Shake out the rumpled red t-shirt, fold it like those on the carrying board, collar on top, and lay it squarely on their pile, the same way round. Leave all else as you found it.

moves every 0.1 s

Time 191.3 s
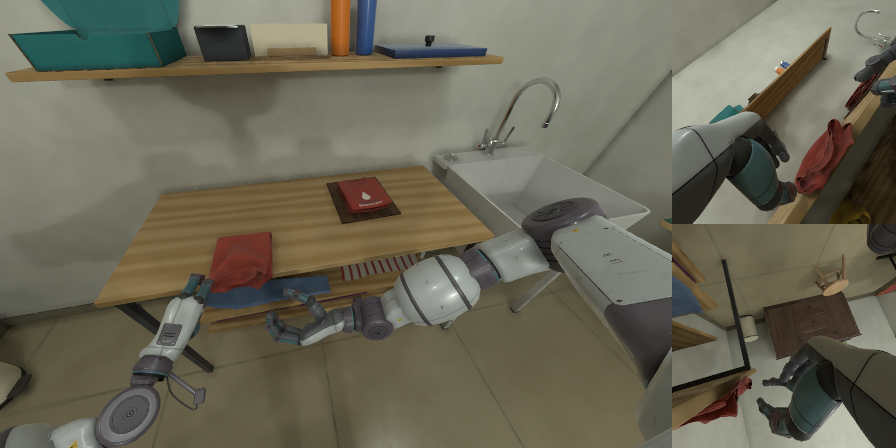C542 R464644325418461542443551436052t521522653i530594654m506595654e614580329 L413636328480551584474579445034t521469653i530415654m506415655e344582193

R473475496470509519500e479526500
R473474498466510522500e476531498
R475476500462511524500e474535496
R479481503459513525500e472538493
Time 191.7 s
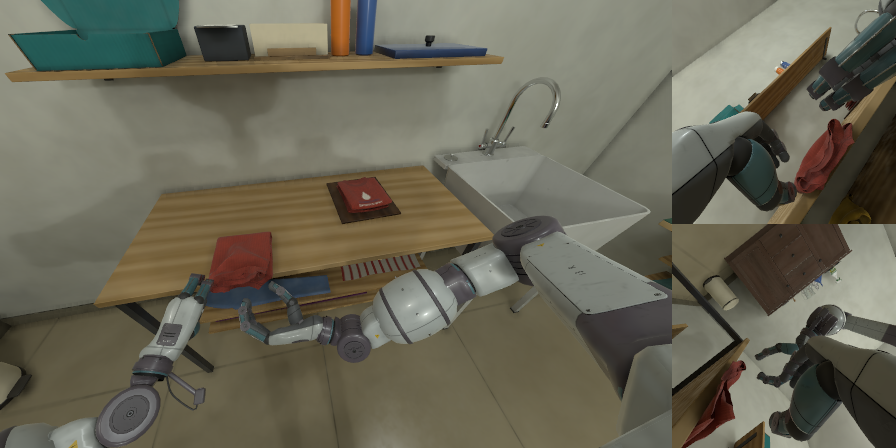C542 R453634326438468572425496433052t521522653i530594654m506595654e604592329 L413636328480551584474579445034t521469653i530415654m506415655e344582193

R483487505458514525500e471540490
R488495505459515525500e470540487
R492503504460516524500e471540484
R496509501462517522500e472537482
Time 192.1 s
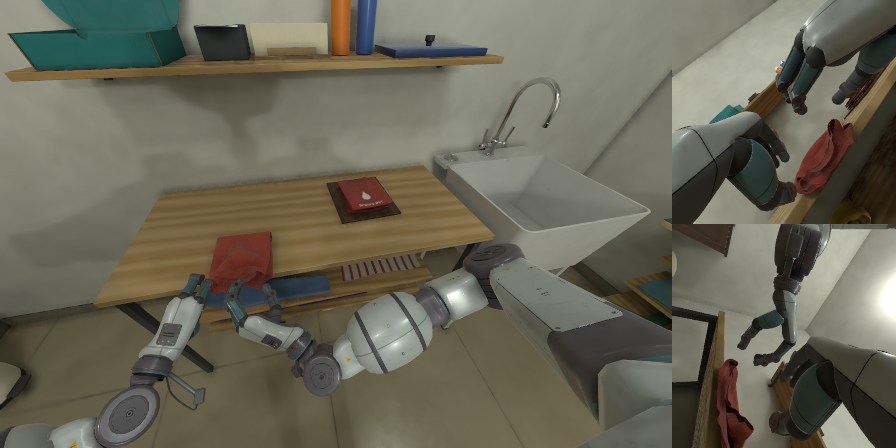C542 R449632329460498592426442466052t521522653i530594654m506595654e592608324 L413636328480551584474579445034t521469653i530415654m506415655e344582193

R499515498466517519500e474534481
R501517495470516516500e476530482
R502517492475514513500e480526483
R503515491480512510500e484521486
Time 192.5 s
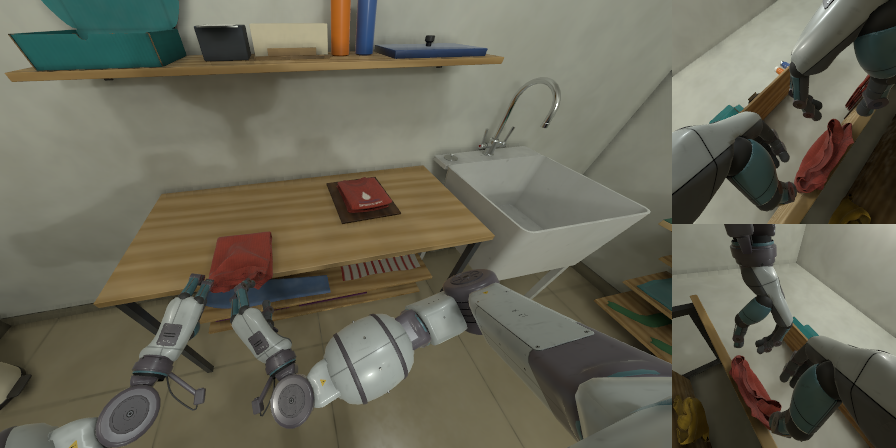C542 R449641327479539589445420522052t521522653i530594654m506595654e582621316 L413636328480551584474579445034t521469653i530415654m506415655e344582193

R503512493485509507500e488515489
R501507496491506504500e493509493
R501503498e496504497
hold
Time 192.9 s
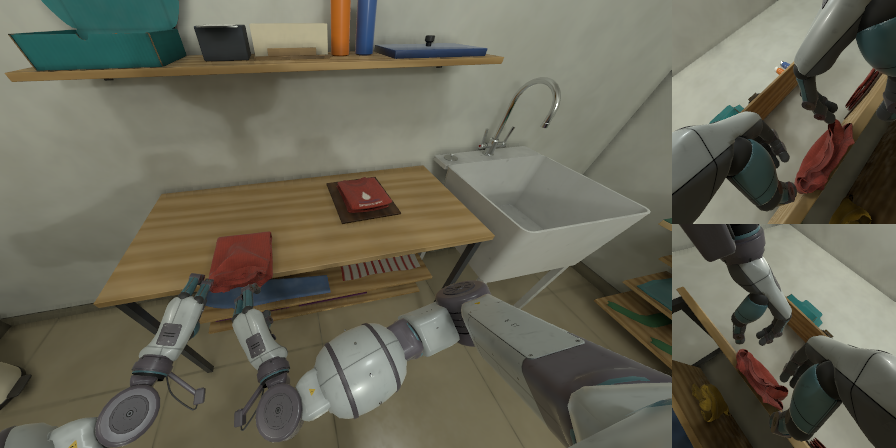C542 R450645325484551584453421539052t521522653i530594654m506595654e578625313 L413636328480551584474580445034t521469653i530415654m506415655e344582193

hold
hold
R500501501500499502500t500499500i500501500 L500501500501500498500t500501500i500499500m500499500
R501501502500499505500t500495500i500504500m500504500 L499501500501501496500t500504500i500496500m500496500
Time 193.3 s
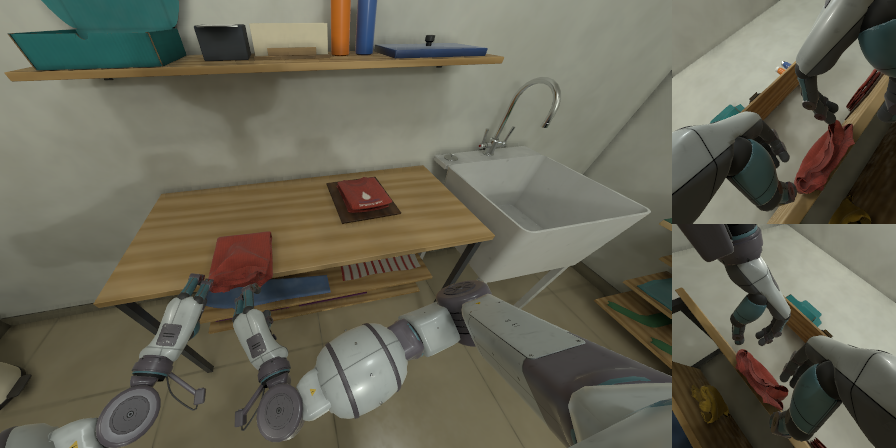C542 R450645325483551584454420539052t521522653i530594654m506595654e579625313 L413636328480551584475580446035t521469653i530415654m506414655e344582193

R503501504500499506500t500492500i500508500m500507500 L499502500502502495500t500508500i500492500m500492500
R503501504499499506500t500490500i500510500m500510500 L500502500502502494500t500510500i500490500m500490500
R503501505499498507500t500489500i500511500m500511500 L500503500502501493500t500511500i500489500m500489500
R502501505500498508500t500489500i500511500m500511500 L499503500502501493500t500511500i500489500m500489500
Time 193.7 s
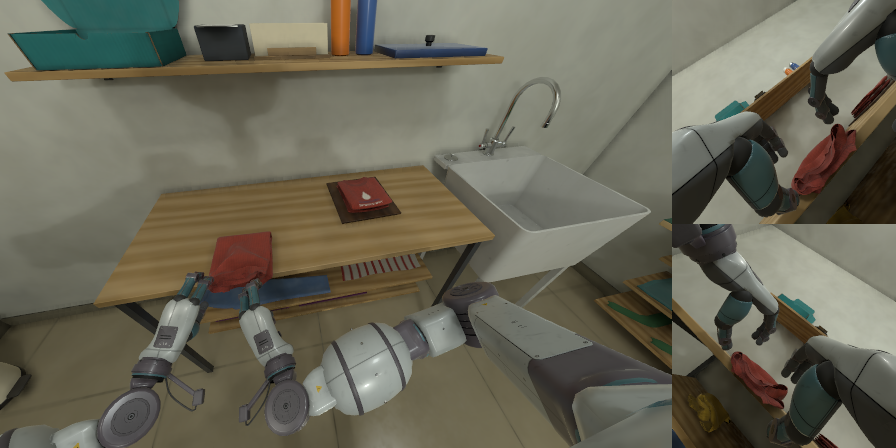C542 R451645327475550583462416539077t521510653i530607655m506607654e582625312 L413637328488550586482584449059t521481654i530402654m506402655e345583193

R502502505500498508500t500491500i500508500m500508500e506497500 L499503500503502492500t500512500i500489500m500489500
R502502506499498509500e506497500 L500503500503502492500t500512500i500489500m500490500
R502502508499498509500e507498499 L499504501503502492500t500510500i500490500m500490500
R502502508500498509500e506500499 L499505501503502491500i500494500m500494500
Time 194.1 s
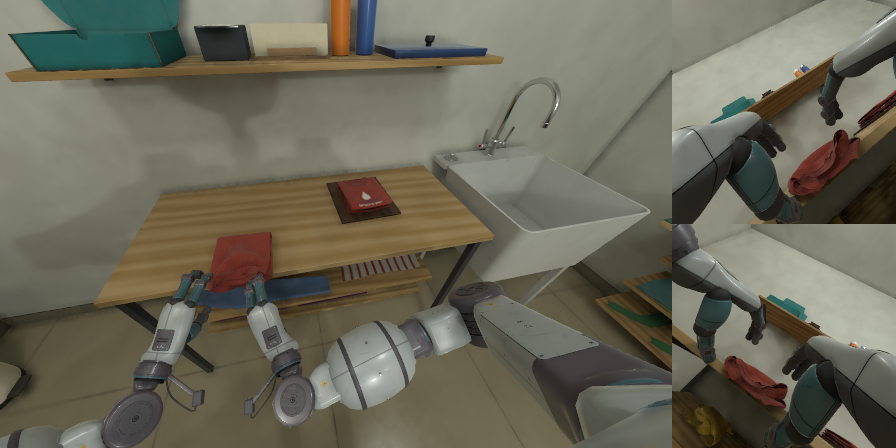C542 R452646329468547582471413539090t521503653i530613655m506613654e585624312 L413638329495547588490588453084t521494654i530389655m506390655e345584193

R501502508500498510500e505500499 L500505501503502490500
R500502508499498511500e504500498 L500506501503502491500
R500502508499498510500e503500499 L500506501504502491500
R500502508500498510500e502500499 L499506502504502490500
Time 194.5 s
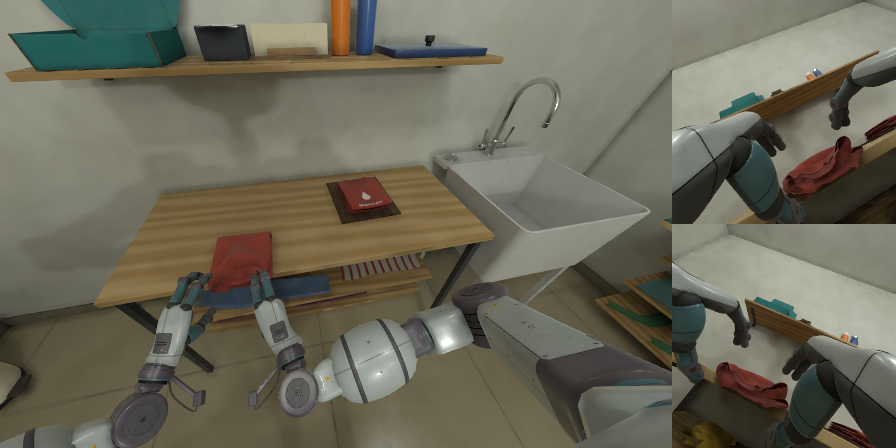C542 R451646333457542580485409539090t521503653i530613655m506613654e587624312 L414641329506541591503591458089t521497654i530387655m506387655e346587193

R499502509500498508500 L500506503503502492500
R498501510500499506500 L500506503502502495500
R497502510501499503500 L501508504502501497500
R496502510 L501509507
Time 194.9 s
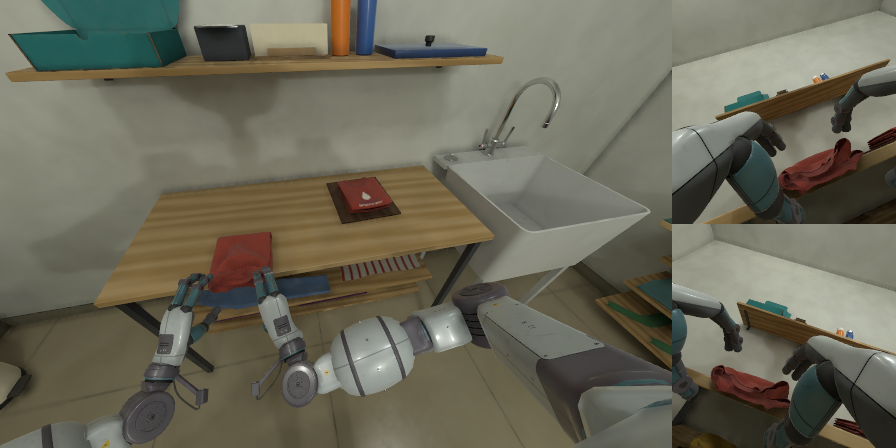C542 R450647337453538580492408538090t521503653i530613655m506613654e587624312 L414644331511537592509592462089t521497654i530387655m506387655e348591195

R495501511501500501500 L501509509501500501500
R495502512501501501500 L500507509501500501500
R496501511501500500500e495497505 L500504509501500500500
R497500511501500500500e496496506 L499502510501499500500
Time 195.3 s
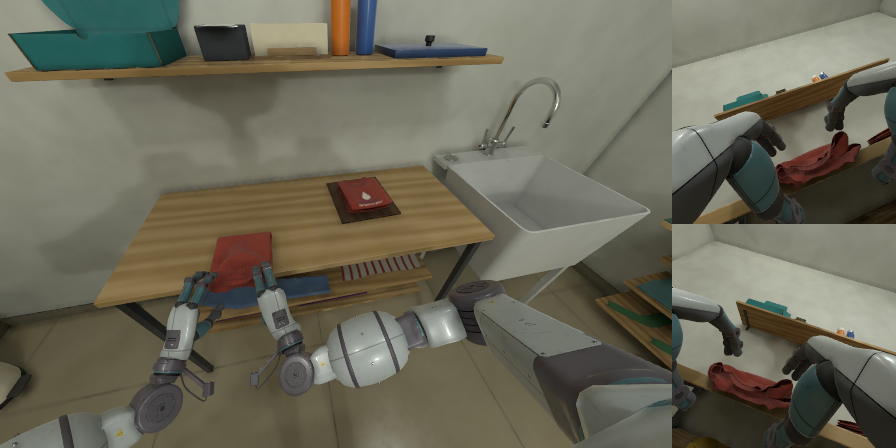C542 R448647342453536580492407537090t521503653i530613655m506613654e585624313 L414646334510536593508593463089t521497654i530387655m506387655e350595198

R497500511e497497504 L499501510
R496500510e497498503 L499501510
R497500510e498497503 L499500510
R497500510 L499500510
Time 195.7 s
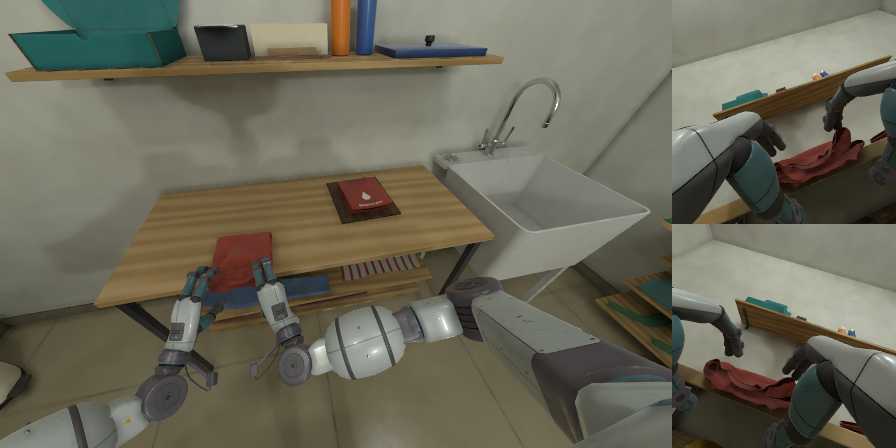C542 R447648346453536581493407537090t521503653i530613655m506613654e584623314 L414647339510536593508593463089t521497654i530387655m506387655e351597201

R498500509 L499499510
R498500508 L499500509
R498500508 L499500509
R498500507 L499500508
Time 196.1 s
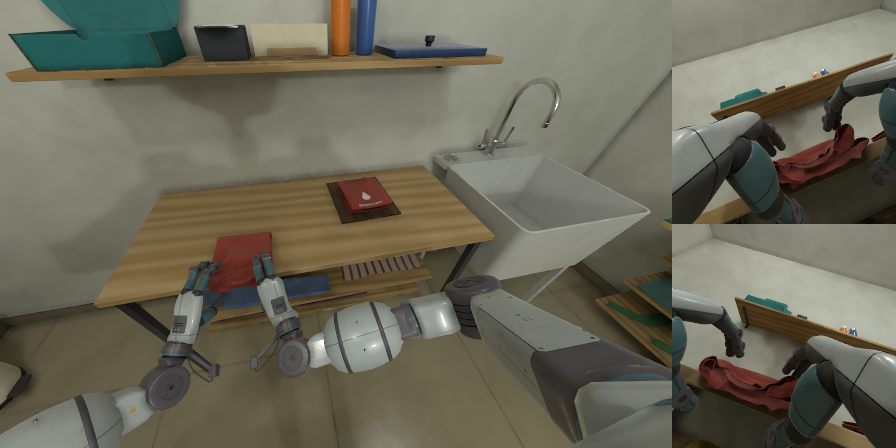C542 R446648351453536581493407537090t521503653i530613655m506613654e583622315 L413647344510536593508593464089t521497654i530387655m506387655e352599203

L499500504
R500500501
hold
L500500500
Rt500503500i500498500m500498500 Li500502500m500502500
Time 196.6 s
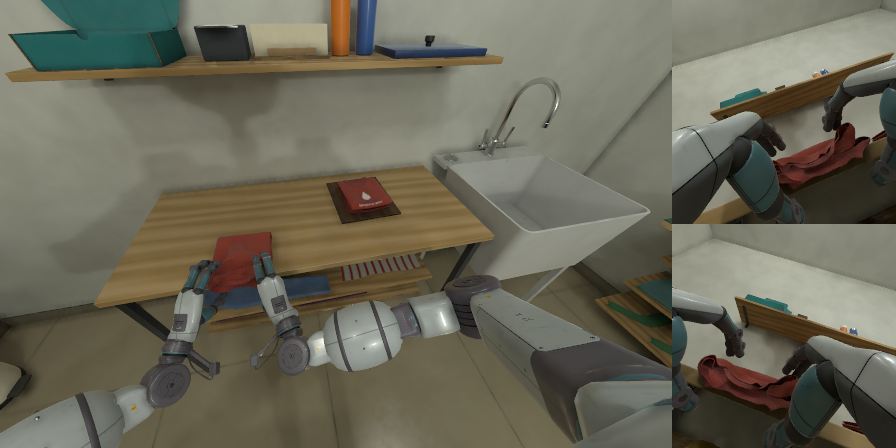C542 R445648351453536581493407537090t521503653i530613655m506613654e583622315 L413647344510536593508593463089t521497654i530387655m506387655e352599204

R499499502499500500500t500507500i500494500m500495500 L500499502499500500500t500496500i500506500m500505500
R499498503498500499500t500510500i500491500m500491500 L499497503498500500500t500492500i500509500m500508500
R500495502497500499500t500511500i500490500m500490500 L499494502497500500500t500490500i500510500m500510500
R500492500497500499500t500511500i500490500m500489500e502495505 L500492501497501499500t500490500i500510500m500511500
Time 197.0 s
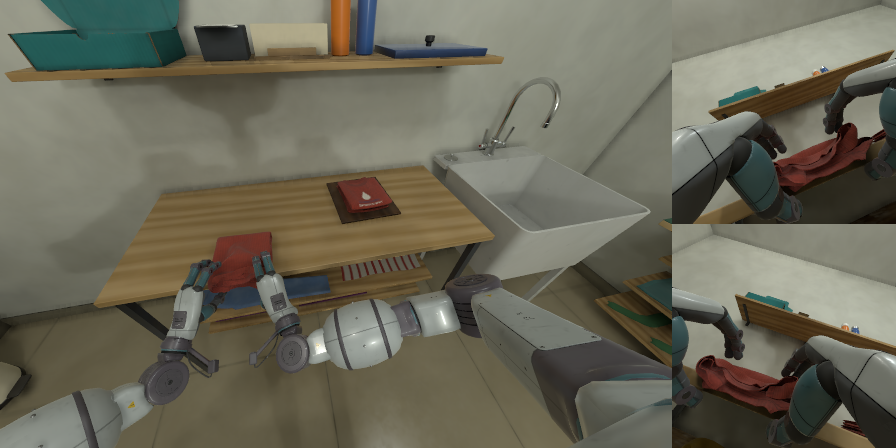C542 R445647352453538580492408539075t521510653i530606655m506606654e584621316 L412646345510538592508592462077t521492654i530394655m506394655e351598203

R500491500498500500500t500511500i500489500m500489500 L500491500497500499500t500491500i500511500m500511500
R500491500497500500500t500502500i500498500m500499500 L500492500497500500500t500491500i500505500m500505500
R500491500497500499500t501511499i500493499m500497499 L500491500497500500500t500499500i499500500m500501500e495490500
R500491500497500499500t500499500i500498500m500498500 L500491500498500499500t500496499i500504499m500503499
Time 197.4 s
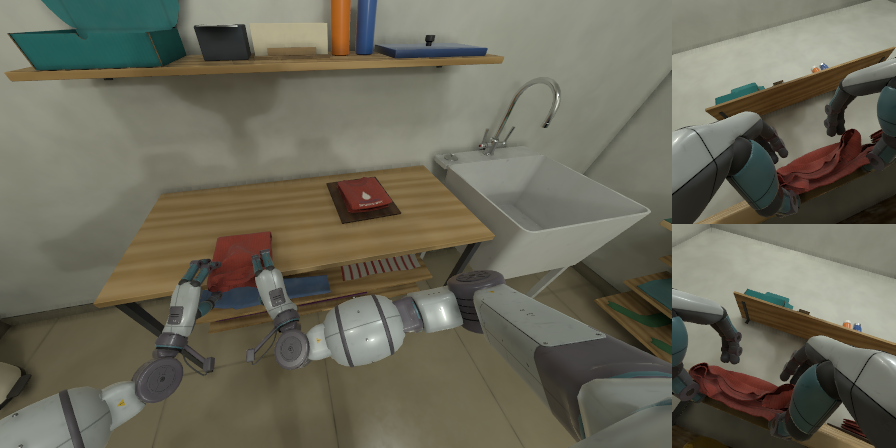C542 R445643352453542578491410543055t522521653i530596654m506597654e585619317 L413642345510542590509590457057t521482654i530404655m506404655e349594203

R500492500t500501500m500496500 L500491500498500499500t500495499i500506499m500504499
R500493500498500500500t500507499i500495500m500497500 L500493500497500499500t500494499i500507499m500505499
R500493500497500499500t499500500i500499500m500500501 L500493501497500500500t500493500i500506500m500504500
R500495501497500499500t500503500i500497500m500499500 L499494501497500500500t500493500i500505500m500504500
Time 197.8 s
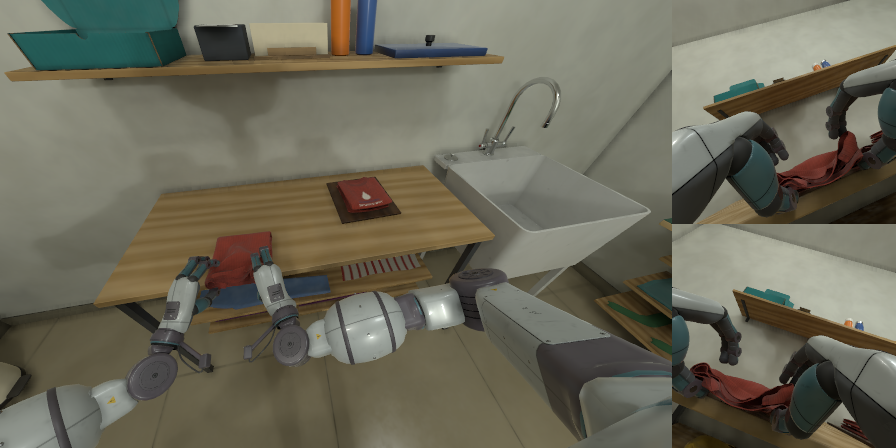C542 R445640352454546576490412547045t522527652i530591654m506593654e585618318 L413639345511546588510588453046t522477653i530412654m506409654e348591202

R499496501497499500500t500496500i500503500m500500501 L499496502497500499500t500500501i500495501m500497501
R499497502497500500500t500498500i500502500 L500498502497500499500
R500498503497500499500e500495504 L500498502498500500500t500504500
R500498503497500499500m500500499 L499498502498500500500m500499500
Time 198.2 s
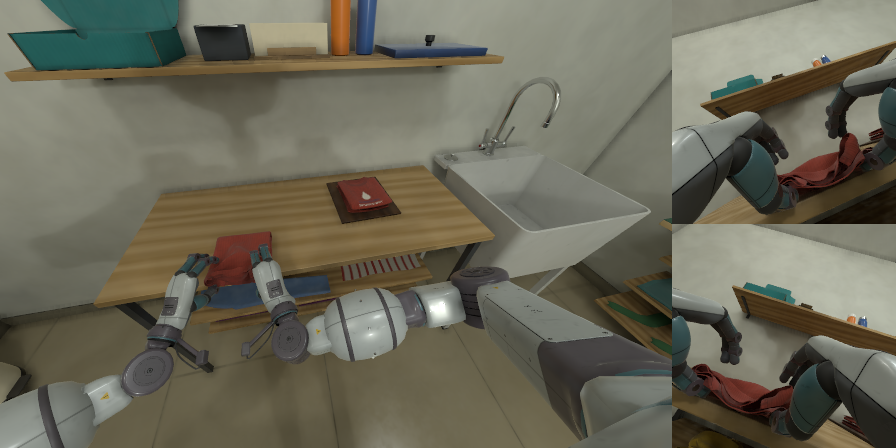C542 R445639353454549574489414551049t521523653i530593654m506593655e586617319 L412637346511549586511586450049t521477654i530407655m506407655e347589202

hold
hold
L500501500
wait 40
R500501499t500501500i500499500m500499500 Lt500498500i500502500m500502500
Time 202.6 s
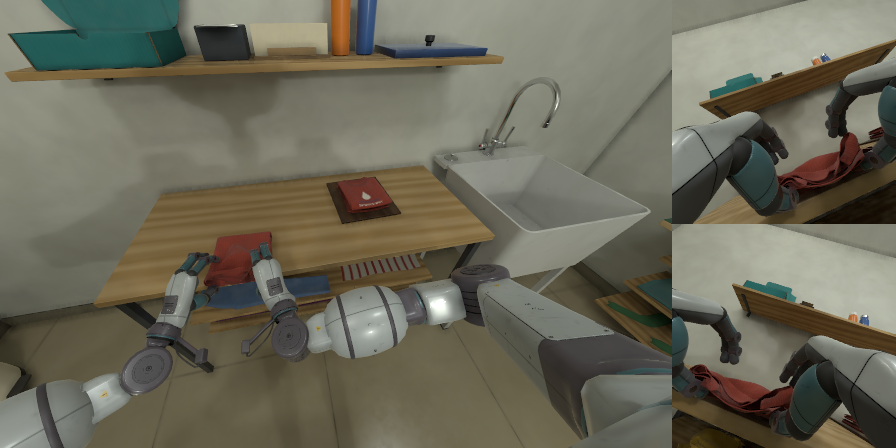C542 R445638353454551573489415552049t521523653i530593654m506593654e586616319 L412637346511550586511585449050t521477653i530407655m506407655e347589202

Rt500504500i500496500m500496500 L500501499t500495500i500505500m500505500
R500502499 L501502498t500495500m500505500
R500503499t500504500i500496500m500496500 L501503498t500496500i500505500m500505500
R501503498t500503500i500496500m500496500 L500503498t500496500i500505500m500505500
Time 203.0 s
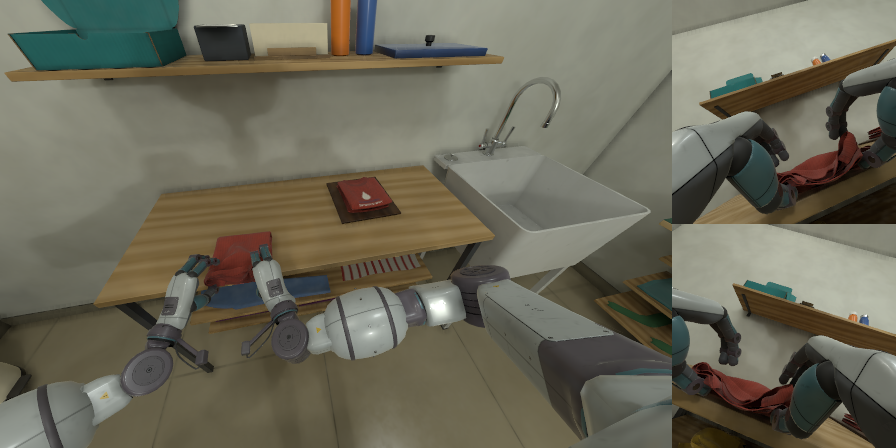C542 R445639353454551573489415552043t521526653i530589654m506590654e586617319 L412638345511550586511585449041t522473653i530411655m506411655e347589202

R501502498t500503500i500496500m500496500 L500503498i500505500m500505500
R500503498t500503500i500496500m500496500 L500502499t500496500i500505500m500505500
R500503499t500503500i500496500m500496500 L501502499t500496500i500505500m500505500
R500503499t500503500i500496500m500496500 L500503499t500496500i500505500m500505500
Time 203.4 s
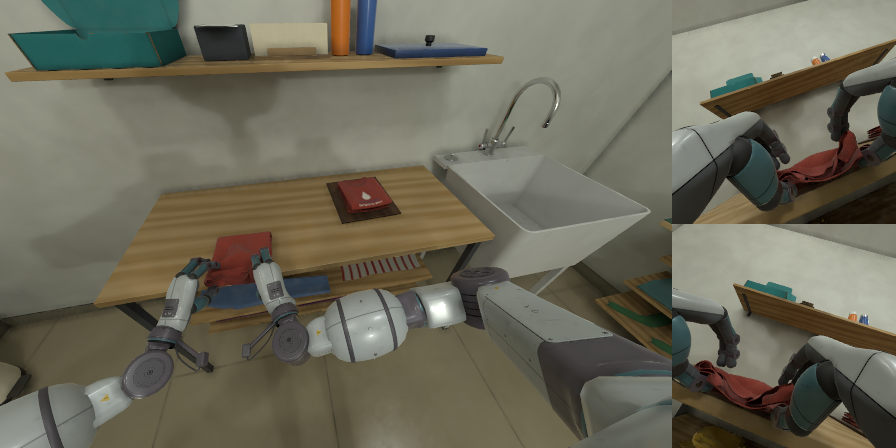C542 R445640352454550573489415552033t522530653i530584654m506584654e586618318 L413639345511550586511585449030t522469653i530418655m506418655e347590201

R501503498t500503500i500496500m500496500 L500503498t500496500i500505500m500505500
R501503498t500503500i500496500m500496500 L501502498t500496500i500505500m500505500
R500502499t500504500i500496500m500496500 L501502498t499495500i500505500m500505500
R500503499i500496500m500496500 L501503499t499495500i500505500m500506500
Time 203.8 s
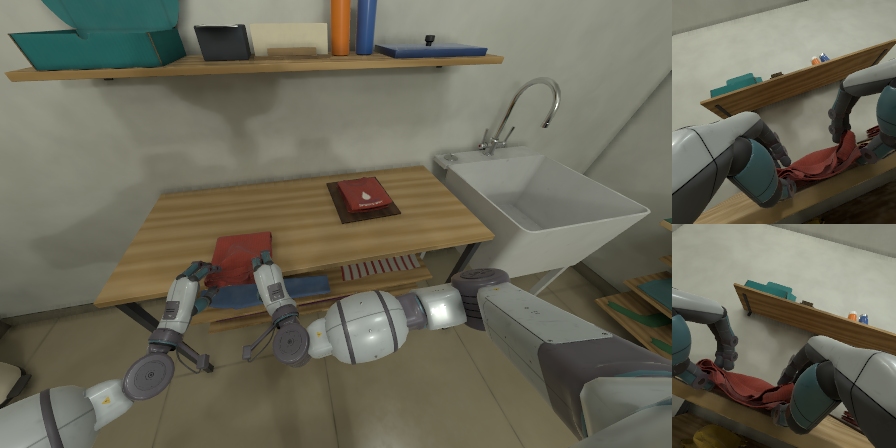C542 R445641351454551573489415552025t522533653i530579654m506579654e586618318 L413640344511550586511585449019t522464653i530425655m506425655e347590201

R500503498t500504500i500496500m500496500 L500503499t500495500i500505500m500506500
R501503498t499504500i500495500m500496500 L500503498t500495500i500505500m500506500
R500502498t499504500i500495500m500496500 L500503498t500495500i500506500m500506500
Rt500504500i500495500m500496500 Lt500494500i500506500m500506500
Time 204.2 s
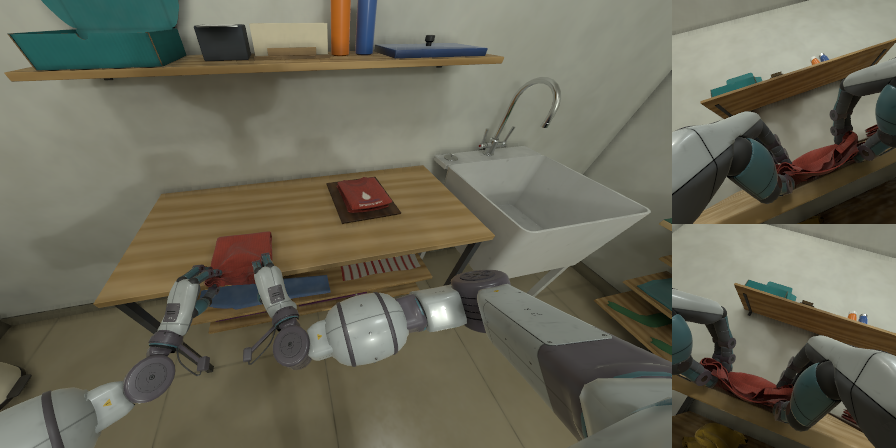C542 R446643350454551573489415552015t521538653i530573655m506574654e586619317 L413642343511550586511585449008t521459654i530430655m506432655e347591201

R500500500t500504500i500495500m500496500 Lt500494499i500507499m500506499
Rt500504500i500495500m500496500 Lt500493499i500507499m500506499
Rt500504500i500495500m500496500 Lt500492498i500506498m500503498
R500500500t500505500i500494500m500495500 Lt502481494i499512495m500507496
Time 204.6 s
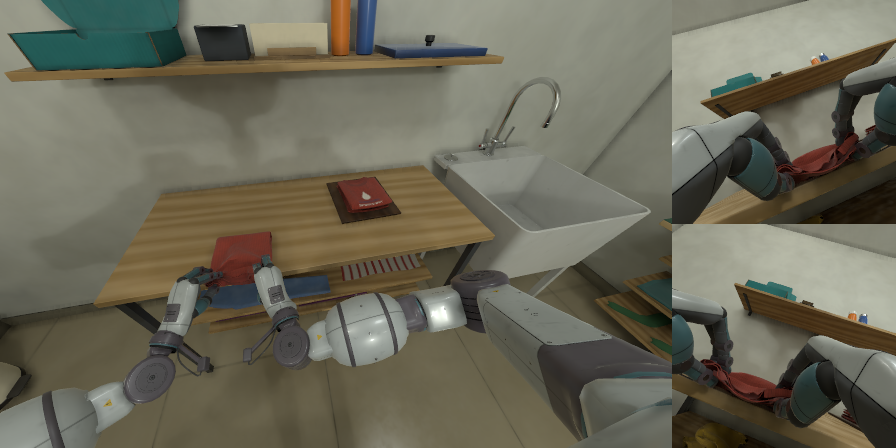C542 R446643350454551573489415552007t522542653i530568655m506570654e586619317 L413642343511550586511585449003t521458654i530434655m506435656e348591201

Rt500506500i500494500m500495500 Lt503470489i499519492m501511494
Rt500507500i500493499m500495500 Lt503467487i499521491m501512494
Rt500503499m500494499
Rt500506498m500498499
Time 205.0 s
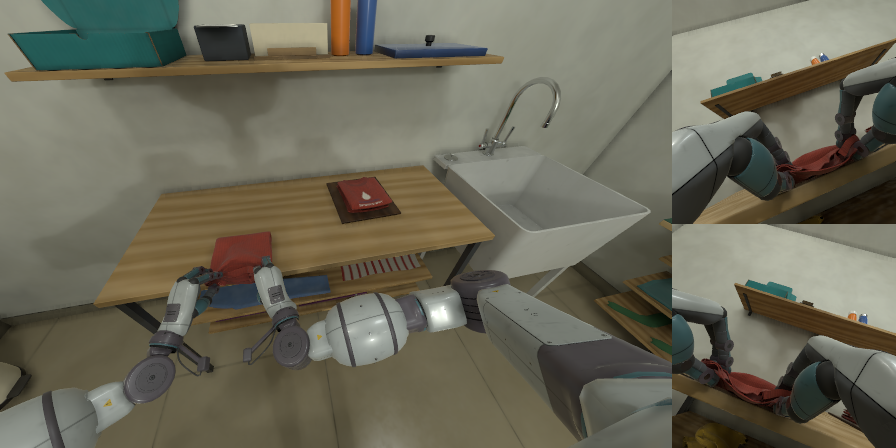C542 R446643350454551573489415552004t521541655i530565656m506565655e586619317 L413642343511550586511585449000t522457654i530435655m505436655e348591201

Rt501517495i499488496m500496497
Rt502528491i498482493m500493496
Rt503535487i498477490m501490495
Rm501490495
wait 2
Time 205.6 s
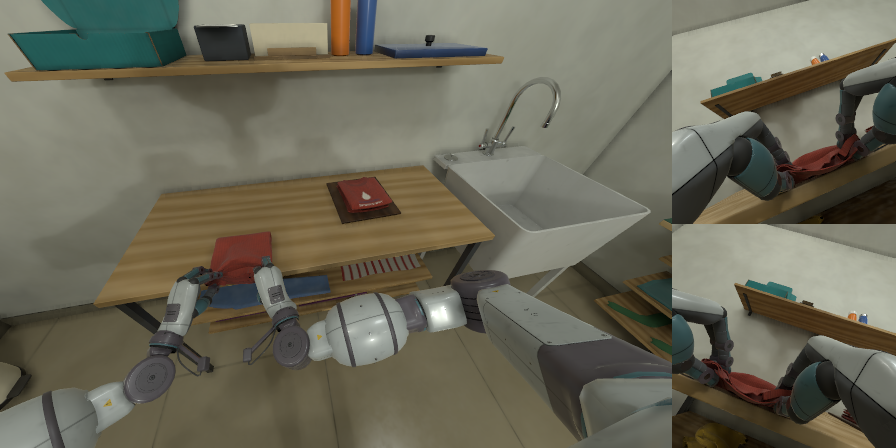C542 R446643350454551573489415552001t521543654i530564655m506565655e586619317 L413642343511550586511585449000t522456654i530435655m505437655e348591201

hold
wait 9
R500495502498500500500e500495504 L500494501498500499500
R499489503496500499500e501492507 L500488503496500499500
R499484504495500499500e501491507 L500485504495500499500
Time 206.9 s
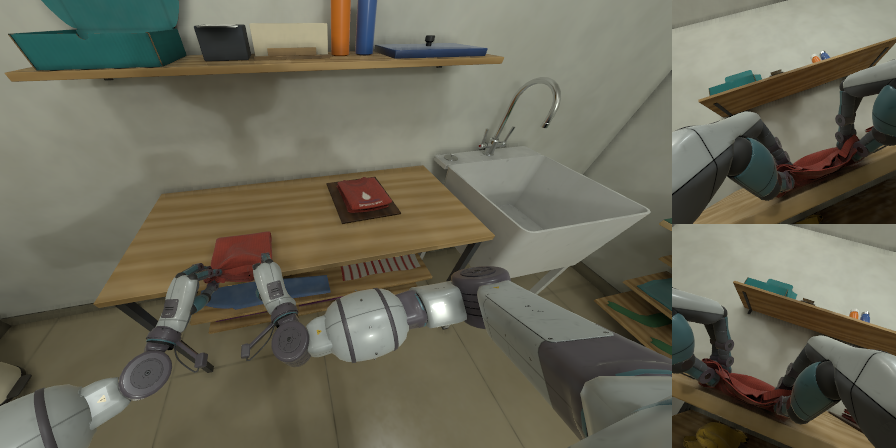C542 R445640351455554571489417555001t521543654i530563655m506565655e586617319 L413639344512553584512583445000t522456654i530435655m505437654e347589201

R499484504495500499500e501492507 L499484505494500499500
R499482506494500498500 L498482506493500499500
R498482506493500498500 L498481507493500499500
R498480508493500499500 L498480508493500499500
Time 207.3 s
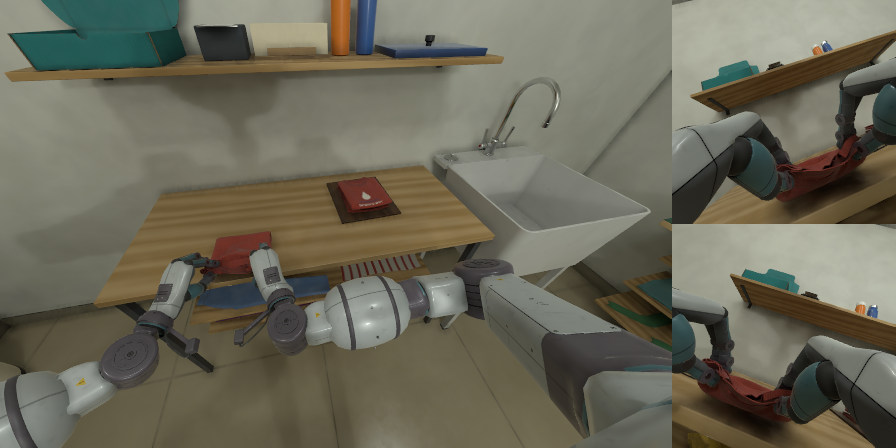C542 R445632354456561566487423563001t521542654i530563655m506565655e586614322 L412631347513561578513577437000t522457654i530435655m505437654e344583201

R498480509492500499500e499486511 L498479509492500498500
R498479510492500498500e499483513 L497479511492500498500
R497478511492500498500e498484512 L497478512491500498500
R498479513491500498500e498484512 L497478513491500499500
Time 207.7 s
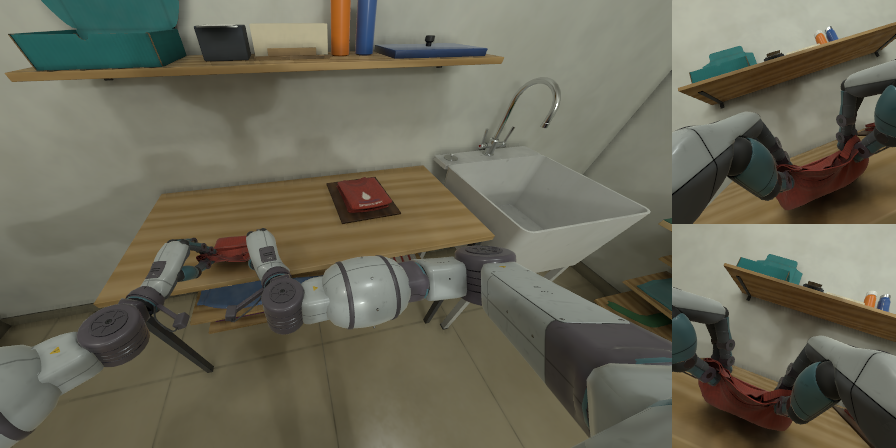C542 R444624358458570558485432572001t521542654i530563655m506565655e586608326 L411623351515570570516568428000t522457654i530435655m505437654e342576204

R498478514491500498500e498482513 L497478514491500499500
R498478515490499498500 L496478514490500498500
R497477516490499498500 L496477515490500498500
R497478517491500498500 L496478517490500498500
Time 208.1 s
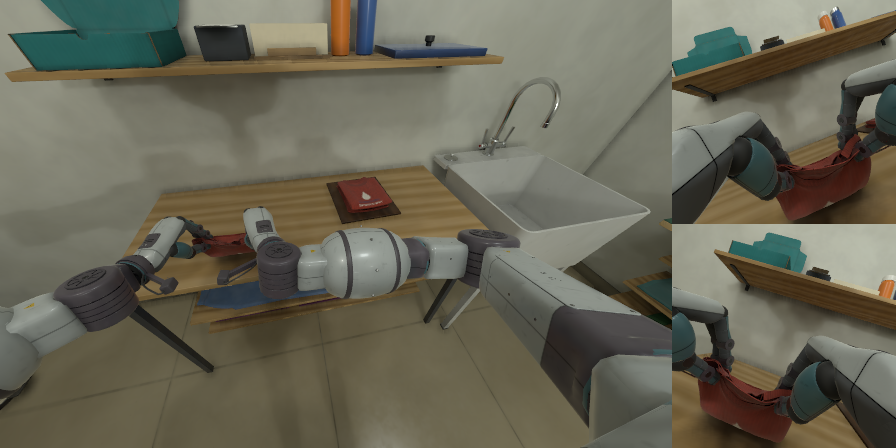C542 R443615364460579547483444581001t521542654i530563655m506565654e584600332 L410613357517579559517557419000t522457654i530435655m505437654e340568210

R496479518491500498500e494480513 L496479519490500498500e498478521
R496479520491500498500e494478513 L495479520491500498500e498478522
R496480521491500498500e493479512 L496479521491500498500
R496481521491500498500 L496480521491500498500
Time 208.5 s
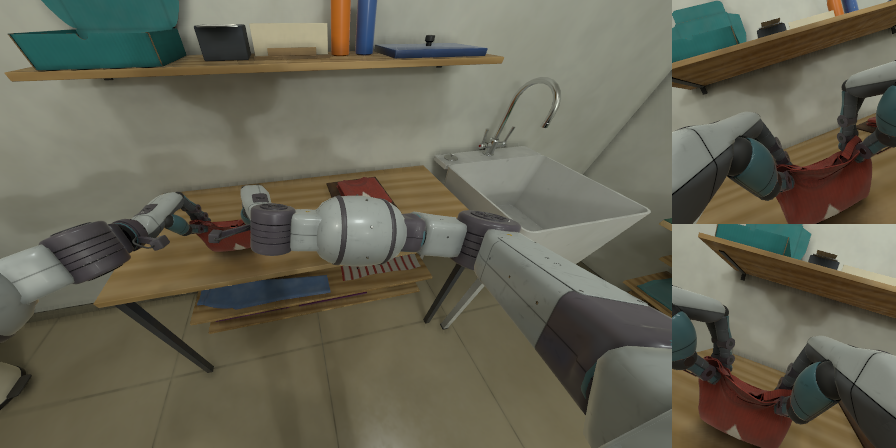C542 R441606373462586535482456588001t521542654i530563655m506564654e582591337 L408605366520586548519545412000t522457654i530435655m505438654e340559220

R496480521492500498500 L495480521491500499500
R496480520492500498500 L495481520491500499500
R496480519492500498500 L496480519492499498500
R497480518492500498500e492480509 L497480517492499498500
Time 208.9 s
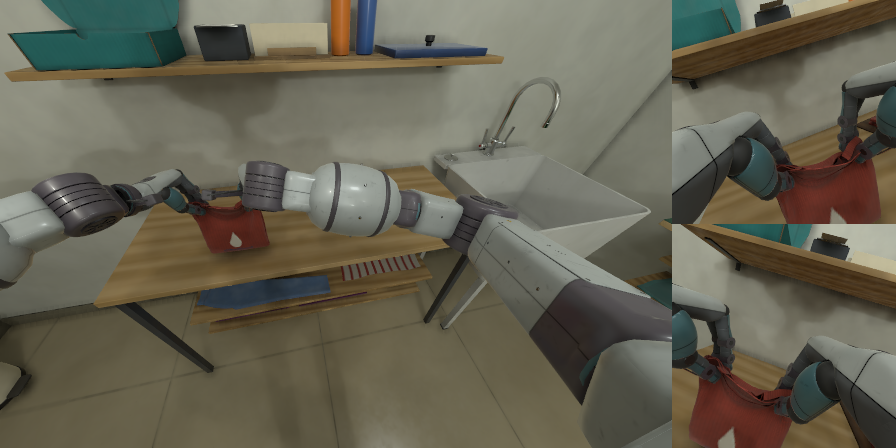C542 R439599380465590526481466592001t521542654i530563655m506564654e578584341 L406598373522590538520534408000t522457654i530435655m505438654e341552229

R497480516492500499500e492480509 L496480516492500499500
R497480514492500499500e492483507 L497480514492500499500
R498481513493500498500e491484506 L497481513492500499500
R498481512493500498500e491484506 L498481512493500499500
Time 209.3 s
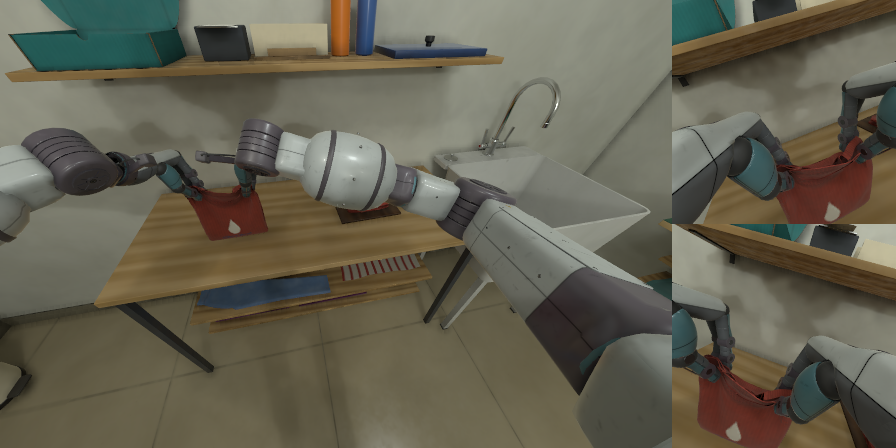C542 R438591386467593515480478595001t520542654i530563655m506564654e574576344 L405590379524593527520522405000t522457654i530435655m505438654e343546238

R498483511494500499500e491486506 L498484511493500499500
R498484510494500499500 L498484510494500499500
R498485510495500499500 L497484509495500499500
R498486508495500499500 L498486508495500499500
